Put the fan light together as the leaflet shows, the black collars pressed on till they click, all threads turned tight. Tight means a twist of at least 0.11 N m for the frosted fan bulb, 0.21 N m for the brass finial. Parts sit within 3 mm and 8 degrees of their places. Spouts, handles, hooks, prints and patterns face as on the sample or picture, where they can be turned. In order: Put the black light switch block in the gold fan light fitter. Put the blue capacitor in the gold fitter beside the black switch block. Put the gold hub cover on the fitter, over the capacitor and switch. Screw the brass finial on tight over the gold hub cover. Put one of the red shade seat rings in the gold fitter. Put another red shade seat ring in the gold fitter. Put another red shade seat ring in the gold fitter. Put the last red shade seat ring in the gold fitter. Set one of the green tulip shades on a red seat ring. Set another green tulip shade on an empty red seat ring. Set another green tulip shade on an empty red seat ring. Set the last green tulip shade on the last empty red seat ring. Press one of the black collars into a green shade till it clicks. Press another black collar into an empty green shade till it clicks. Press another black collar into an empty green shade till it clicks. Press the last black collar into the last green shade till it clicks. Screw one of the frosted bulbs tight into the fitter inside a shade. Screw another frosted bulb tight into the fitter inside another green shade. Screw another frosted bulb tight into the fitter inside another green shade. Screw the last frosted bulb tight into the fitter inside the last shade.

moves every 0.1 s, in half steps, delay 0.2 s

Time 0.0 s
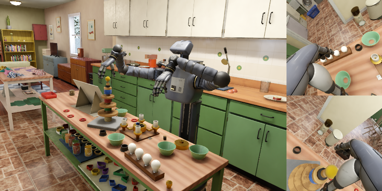C514 R436568640500600500432500427096t515488623i521606624m504606625r487607622l472604602e456566723 L529579571500600500568500573096t515512623i521394624m504394625r487393622l472396602e614551548

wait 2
Li501500500r500511501l500502501
Li502500500m501500500r500542494l502524507
Li502500500m502500500r502563467l506554496
Lr503549448l507560468
Lr502521458l504536455
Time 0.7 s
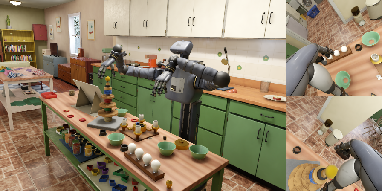C514 R436568640500600500432500427096t515488623i521606624m504606625r487607622l472604602e456566723 L530579571500600500568500573096t515512623i523395624m505394625r487425619l473413608e614551548

Ll501510466
Ll500500487
Lt500499500i500502501m500501500r500499495l501499494
R502494500 L502502506t500491501i500512501m500509500r500499496
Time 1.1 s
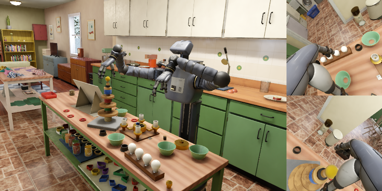C514 R436568640500600500432500427096t515488623i521606624m504606625r487607622l472604602e456566723 L530579571500600500568500573096t515512623i523394624m506394625r490461570l478462564e614551548

R506484500500502500500 L507506518500496500500t500489501i500514501m500512500
R508470498500504500500 L511514536500492500500t500486501i501511500m500512500
R508458496500504500500 L516524551500490500500t500488500i501510500m500512500
R508456494 L517540565500486500500t500488500i500511500m500512500e466488507
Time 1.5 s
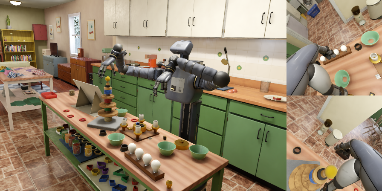C514 R437566640500600500431500428096t515488623i521606624m504606625r487607622l472604602e456566723 L530580573500600500567500574082t515502624i523408626m506404625r490460566l479461560e613550548

R506466494 L513554574500482500500t500487500i500511500m500512500e457472514
R502480496 L509568570500480500500t500488500i500511500m500512500e449462520
L504582556500478500500t500490500i500505500m500510500e441476520
L503592536500476500500t500498500i500505500m500505500e441500514
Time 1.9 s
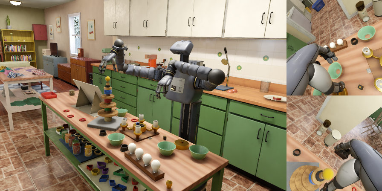C514 R439558639500600500430500428096t515488623i521606624m504606625r487607622l472604602e456562718 L534589587500600500558500581052t515486625i524421626m506419625r490460566l479461560e607547550

L505598516502476500500t500498500m500503500e449508514
L510598496502474500500t500497499i500504499m500502499e462522506
L515598481500472500500t501487497i499508498m500507498r500500497l500500498e472544495
L519596473500472500500t500497500i500502500m500502500r500500499l500500499e482558491
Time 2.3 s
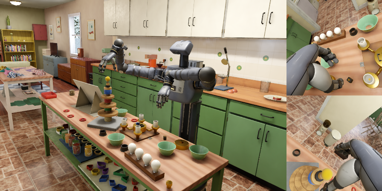C514 R438557639500600500430500428096t515488623i521606624m504606625r487607622l472604602e455561717 L534609593500600500543500590039t515481624i524427626m506427625r490460566l479461560e595545553

L521594469500470500500t500503501i500497501m501498501r500500501l500500501e492556488
L525592467500468500500e496558490
L525592471500468500500l500500501e496564492
L521582477500472500500e494558496
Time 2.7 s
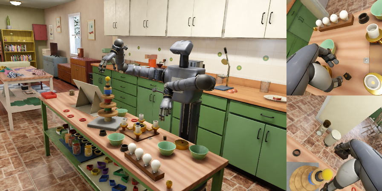C514 R438557639500600500430500428096t515488623i521606624m504606625r487607622l472604602e455561717 L539630588500600500522500597033t515477624i524429625m506429625r490460566l479461559e590556552

L515568485500476500500e494550498
L508550492500482500500e490536502
L504536498500486500500
L502520500
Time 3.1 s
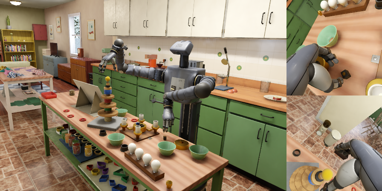C514 R438557639500600500430500428096t515488623i521606624m504606625r487607622l472604602e455562717 L543646583500600500503500600036t515479624i524428626m507428625r490460566l479461560e589568551

L502510500
hold
L500498500500498500500
L500498500
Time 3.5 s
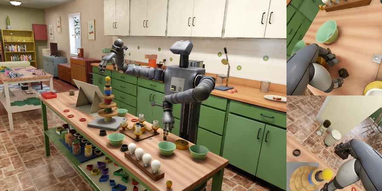C514 R438557639500600500430500428096t515488623i521606624m504606625r487607622l472604602e455561717 L543650583500600500498500600036t515479624i524428626m507428625r490460566l479461560e588572551

hold
L500506500500502500500
L500516500
L500526500500502500500
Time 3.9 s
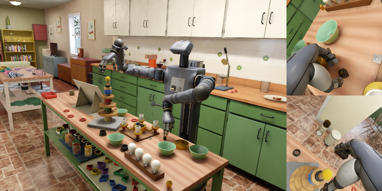C514 R438557639500600500430500428096t515488623i521606624m504606625r487607622l472604602e455561717 L543650583500600500497500600036t515479624i524428626m507428625r490460566l479461560e588572551

L500532500500504500500t500499500i500502500m500501500
L500530502t500495500i500506500m500505500
L500522502
L500514500500502500500t500495500i500506500m500505500
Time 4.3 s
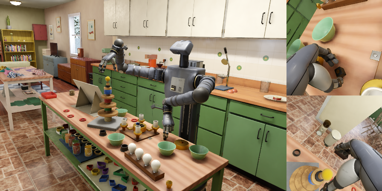C514 R438557639500600500430500428096t515488623i521606624m504606625r487607622l472604602e455561717 L543656583500600500500500600035t515478624i524429626m507428625r490460566l479461560e588575551

L500508500t500496500i500506500m500505500
Lt500496500i500506500m500505500
Lt499496500i500506500m500505500
L500500500t500501500i500501500m500505500
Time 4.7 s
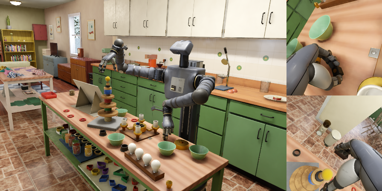C514 R438557639500600500430500428096t515488623i521606624m504606625r487607622l472604602e455561717 L543659583500600500501500600021t516472624i524437626m507435625r490460566l479461560e587577552

Lt500495499i500504499m499502499r500500499
Lt501488497i499506498m499504498r500500497l500499498
Lt502481495i499509497m499506497l501500497
Lt502481494i498509497m500507497r500500497l501499497
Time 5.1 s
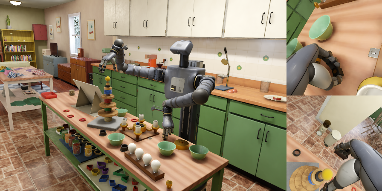C514 R438557639500600500430500428096t515488623i521606624m504606625r487607622l472604602e455561717 L543659583500600500501500600019t515472625i524439626m506438625r490460566l478461560e587577552

L500492500i498510497m500508497r500500497l501499497e498490500
L500482500500504500500r500500497e498478500
L494468500500512500500r500500497l500500498e504472498
L486458501500520500500i498511496r500500497l500500498e508468496
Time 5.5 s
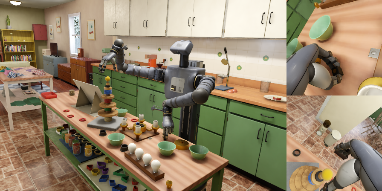C514 R438557639500600500430500428096t515488623i521606624m504606625r487607622l472604602e455561717 L543658583500600500501500600017t515470624i524439626m506438625r490460562l479460556e587577552

L472450501500528500500e506456498
L460446502500534500500r500499498l500499498
L450446506500536500500
L443450514500536500500
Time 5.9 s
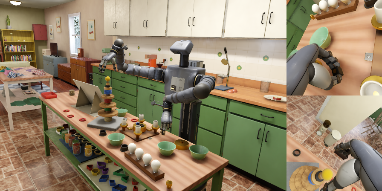C514 R438557639500600500430500428096t515488623i521606624m504606625r487607622l472604602e455561717 L538649583500600500518500598017t515471624i524439626m506438625r490460559l479460553e588569551

L435460523500538500500r500499498l500499498
L429468529500538502500e473472517
L427476537500538502500
L428482545500538500500r499498499
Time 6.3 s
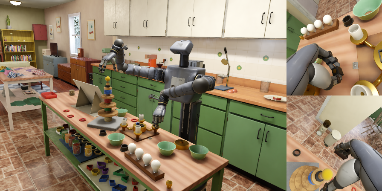C514 R438557639500600500430500428096t515488623i521606624m504606625r487607622l472604602e455561717 L526639587501600500544500590017t515471624i523439626m506438625r490459557l478458551e586561552

L430488547500534500500
L436492545500532502500e459494526
L447494538500526502500
L459492532500520500500
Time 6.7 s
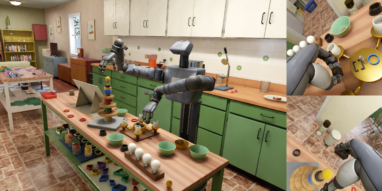C514 R438557639500600500430500428096t515488623i521606624m504606625r487607622l472604602e455561717 L510635596501600500566500575017t515471624i523439626m506438625r490457555l478458550e578559557

L473502521500514500500
L486516511
L496520504
hold
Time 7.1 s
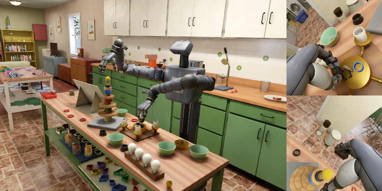C514 R438557639500600500430500428096t515488623i521606624m504606625r487607622l472604602e455561717 L502635602500600499576500565017t515471624i523439626m506438625r490457555l478458550e572558561

hold
hold
hold
L500504498
L500510500
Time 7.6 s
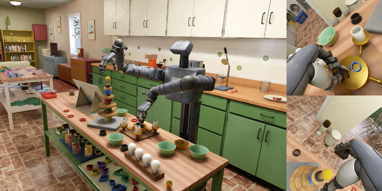C514 R438557639500600500430500428096t515488623i521606624m504606625r487607622l472604602e455561717 L502637602500600500576500565017t515471624i523439626m506438625r490457555l478458550e571560562

L500512500
L500510500
L500510500
L500510500
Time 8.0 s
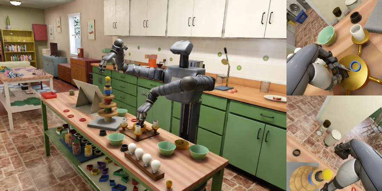C514 R438557639500600500430500428096t515488623i521606624m504606625r487607622l472604602e455561717 L502639602500600500576500566017t515471624i523439626m506438625r490457555l478458550e570561562

L500510500
L500510500
L500510502
L500510500
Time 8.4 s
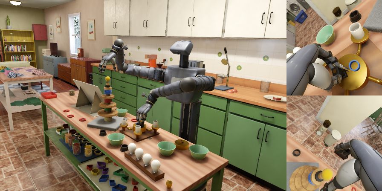C514 R438557639500600500430500428096t515488623i521606624m504606625r487607622l472604602e455561717 L502641602500600500576500565017t515471624i523439626m506438625r490457555l478458550e570563562

L502514500
L500510500
L500504500
L500502500
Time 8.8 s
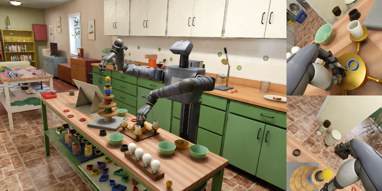C514 R438557639500600500430500428096t515488623i521606624m504606625r487607622l472604602e455561717 L502644602500600500576500566017t515471624i523439626m506438625r490457555l478458550e570564562

hold
hold
Lt502487497i499507498m500505498
Lt500496499i500502499m500502499
Lt500501500i500499500m500499500
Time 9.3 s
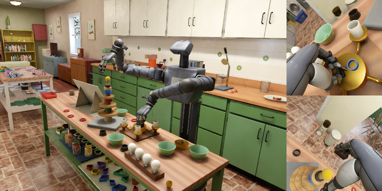C514 R438557639500600500430500428096t515488623i521606624m504606625r487607622l472604602e455561717 L502644602500600499576500566017t515471624i523440626m506439625r490457555l478458550e569565562

Lt500502500i500498500m500497500
Lt500503500i500496500m500496500
Lt500504500i500495500m500495500
Lt500504500i500493500m500494500r500501502l500501501
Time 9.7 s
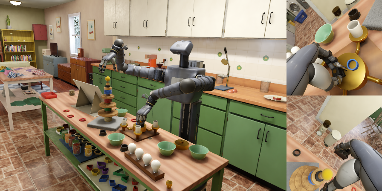C514 R438557639500600500430500428096t515488623i521606624m504606625r487607622l472604602e455561717 L502644602500600500576500566021t515473624i524438626m506437625r490457555l478458550e569565562

Lt500501500r500502506l501502505
Lr500501504l501503505
Lr500501506l501502505
Lr500501505l500500503
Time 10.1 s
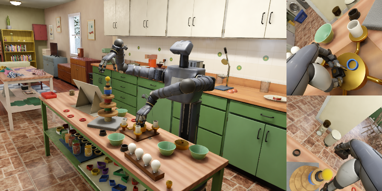C514 R438557639500600500430500428096t515488623i521606624m504606625r487607622l472604602e455561717 L502644602500600500576500565031t515477624i524431626m507431625r490458558l478459552e569565562

L502498500r500501505l500500503
L502494500r500500502e500488502
L500486500r500500501
L500474500l501500501
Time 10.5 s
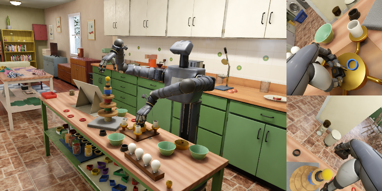C514 R438557639500600500430500428096t515488623i521606624m504606625r487607622l472604602e455561717 L502644602500600500576500565032t515476624i524430626m507430625r490460565l478461558e569565562

L498464502
L496454506500504500500
L493442516500512500500
L489434526500520500500e506456504
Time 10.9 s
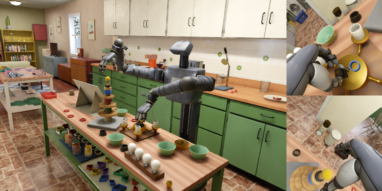C514 R438557639500600500430500428096t515488623i521606624m504606625r487607622l472604602e455562717 L501639602500600500576500565032t515476624i524430626m507430625r490460566l479461559e570561562

L489438532500528500500e506456506
L491448532500534500500
L495460530500536500500
L497466528500536500500
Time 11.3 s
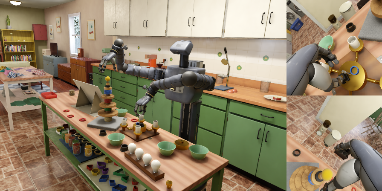C514 R438557639500600500430500428096t515488623i521606624m504606625r487607622l472604602e455561717 L499626607500600499584500555032t515476624i524430626m507430625r490460566l479461559e571553563

L499472528500536500500
L499476528500536500500
L501478526502536500500
L503480524502534500500e512490496
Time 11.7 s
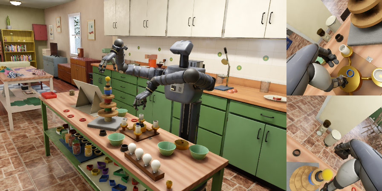C514 R438557639500600500430500428096t515488623i521606624m504606625r487607622l472604602e455561717 L499619614500600499595500530032t515476624i524430626m507430625r490460566l479461559e574549562

L503484524500534500500
L503486524500536500500
L503486524500536500500
L503486522502536500500
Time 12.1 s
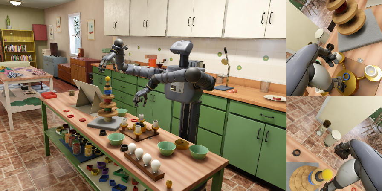C514 R438557639500600500430500428096t515488623i521606624m504606625r487607622l472604602e455561717 L499614619500600499600500505032t515476624i524430626m507430625r490460566l479461559e576547561

L503488520502536500500
L503490520500534500500
L505490520500534500500e502498500
L505490522500536500500
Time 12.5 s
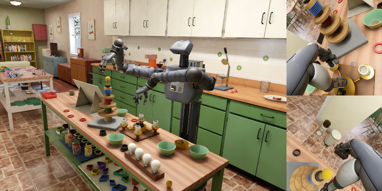C514 R438557639500600500430500428096t515488623i521606624m504606625r487607622l472604602e455561717 L499612624500600500598500478032t515476624i524430626m507430625r490460566l479461559e578548560

L503490520500536500500
L503490520500536500500
L503492518500536500500
L505494516500534500500
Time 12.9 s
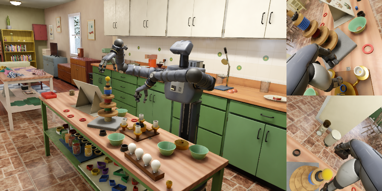C514 R438557639500600500430500428096t515488623i521606624m504606625r487607622l472604602e455561717 L500609628500600500588500453032t515476624i524430626m507430625r490460566l479461559e577549560

L503494514500530500500
L502494512500526500500
L500494510500520500500
L502498506500512500500
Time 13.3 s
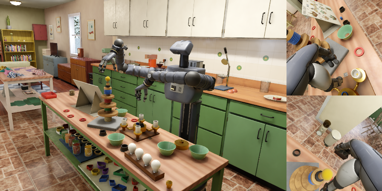C514 R438557639500600500430500428096t515488623i521606624m504606625r487607622l472604602e455561717 L501608632500600500574500433032t515476624i524430626m507430625r490460566l479461559e575554560

L502500502500506500500
L500500500
hold
hold
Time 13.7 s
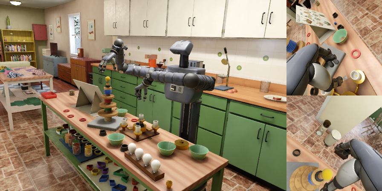C514 R438557639500600500430500428096t515488623i521606624m504606625r487607622l472604602e455561717 L501607633500600500567500426032t515476624i524430626m507430625r490460566l479461559e574556560

hold
Rr500498500
Ri501500500m501500500r500475500l501490505
Ri502500500m502500500r501445484l504460505
Ri502500500r502442458l507438483
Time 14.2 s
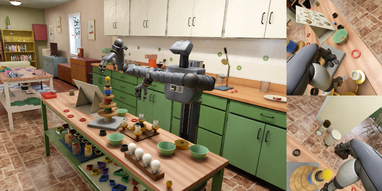C514 R438557639500600500430500428096t515488623i521606624m504606625r487604622l472604602e455561717 L501607633500600500567500426032t515476624i524430626m507430625r490460566l479461559e574556560

Rr502465448l506450456
Rr501489468l503478457
Rl500499478
Rr501500498l500501494
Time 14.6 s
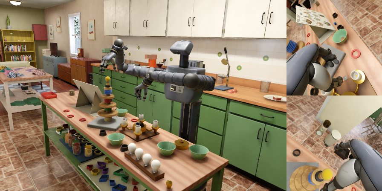C514 R438557639500600500430500428096t515488623i523605624m506606625r489540574l479537575e455561717 L501607633500600500567500426032t515476624i524430626m507430625r490460566l479461559e574556560

R500500502500502500500t500505501i500492501m500495500r500501495l500501496 L502500498
R496504512500506500500t500512501i500485501m500488500 L510498492
R493508528500510500500t500513501i500486500m500488500 L517498479
R488516551500516500500t500513500i501489500m500488500 L529496463500498500500e541496476
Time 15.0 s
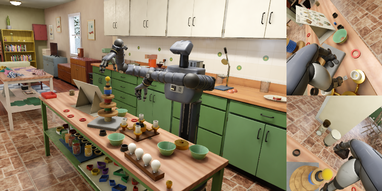C514 R438557639500600500429500429095t515491624i523600625m506603625r490540567l479539561e455561717 L501607633500600500567500426032t515476624i524430626m507430625r490460566l479461559e574556560

R487524569500522500500t500512500i501488500m500488500 L540494448500496500500e557496470
R485534583500526500500t500513500i500488500m500488500 L551492434500492500500e577500463
R488542591500530500500t500512500i500488500m501488500 L559494426500488500500e589504462
R490550590500532500500t500511500i500489500m501488500 L561494422500482498500e597500466
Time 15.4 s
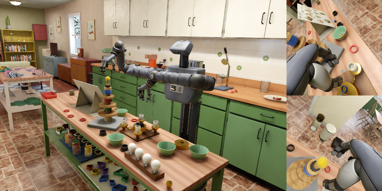C514 R435562651500600500421500439061t515508624i524582625m506586625r490541566l478539560e457564726 L508606624499600500568500427032t515476624i524430626m507430625r490460566l479461559e582556555

R493554588500530500500t500510500i500495500m500489500 L561492420500478498500e601502472
R493560586502530500500t500502500i500496500m500495500 L561492422500474498500e603498480
R495564584502530500500t500503500m500497500 L559494426500470500500
R495568580500530500500t500503499m500498499 L555496430500466500500
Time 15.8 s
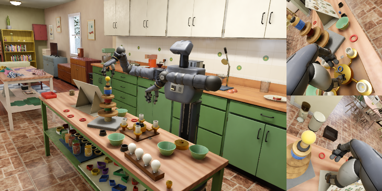C514 R433573670500600499409500459034t515522624i524571625m506571625r490541566l478539560e465568745 L521605607500600500578500438032t515476624i524430626m507430625r490460566l479461559e603557548

R495572578500530500500t501513497i499494498m500493498r500500498l501500498 L549494434500466500500
R497576576500530500500t500504499i500498499m500498499r501500500l501500500 L546494440500466498500
R497578572500530500500t500508498i499496499m500496499r500500498l500500498 L542496448500468498500
R497580568500528500500t499494501i500504501m500503501r500500501l500500501 L534498457498470498500e556498508
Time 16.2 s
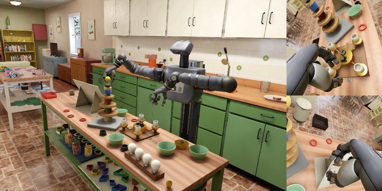C514 R432588687500600500402500480022t516529623i523566624m506566624r490540565l479539559e478569763 L532604593499600501591501459032t515476624i524430626m507430625r490460566l479461559e624557547

R495580566500528500500t499494502e554492538 L527498465498476500500e540494510
R495582564500528500500e545494528 L517498475500482500500
R492586562500528500500t500498501 L511498486500488500500
R492588560500528500500 L506500492
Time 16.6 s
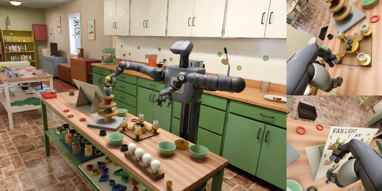C514 R431605702500600500400500501028t515525624i523569625m506568625r490540566l479539559e491567773 L539603584499600500598501478032t515476624i524430626m507430625r490460566l479461559e636557548

R492588558500528500500
R492588556502528500500
R490590556502526500500e502500502
R488590553500526500500e494506498
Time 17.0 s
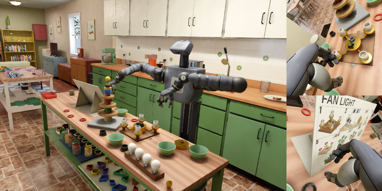C514 R430624715500600500402500522030t515524625i523569625m506569625r490540566l479539560e498564777 L541603582499600500598501482032t515476624i524430626m507430625r490460566l479461559e639558549

R488586549500524500500e484506491
R490574540500520500500e482502491
R491560530500518500500e484506493
R495542520500514500500 L500500500
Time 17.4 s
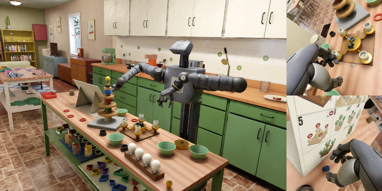C514 R427643726500600500408500539030t515524625i523569625m506569625r490540566l479539560e497564776 L540603583500600500598500481032t515476624i524430626m507430625r490460566l479461559e639558549

R497528514502508500500
R498512506
hold
hold
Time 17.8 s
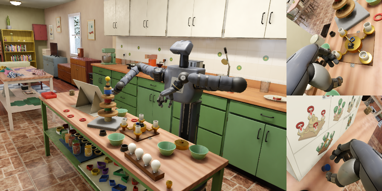C514 R426651730500600500412500547030t515524625i523569625m506569625r490540566l479539560e493566775 L540603582500600500598500481032t515476624i524430626m507430625r490460566l479461559e639558549

R500508500
R500518500
R500524500
R500526500t500505500i500497500m500497500
R500522500t500506500i500496500m500496500
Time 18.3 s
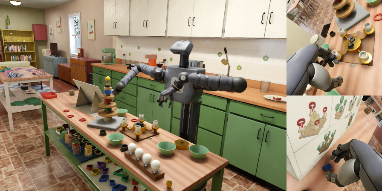C514 R426653730500600500412500547030t515524625i523569625m506569625r490540566l479539560e492566774 L540603582500600500598500481032t515476624i524430626m507430625r490460566l479461559e639558549

R500516502t500506500i500496500m500496500
R500510500t500505500i500496500m500496500
Rt500505500i500496500m500496500
Rt500505500i500496500m500496500
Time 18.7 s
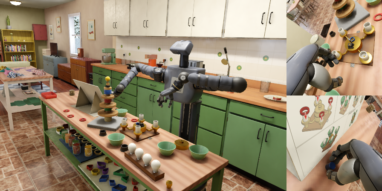C514 R426658730500600500412500547021t515530625i523566625m506565625r490540566l479539560e490566773 L540603582500600500598500481032t515476624i524430626m507430625r490460566l479461559e639558549

R500500500t500500499i500496500m500501500
Rt500504499i500499500m500499500
Rt501511497i499497499m500495498r500500498l500500498
Rt502514496i499496498m499494498r500500497l501500497
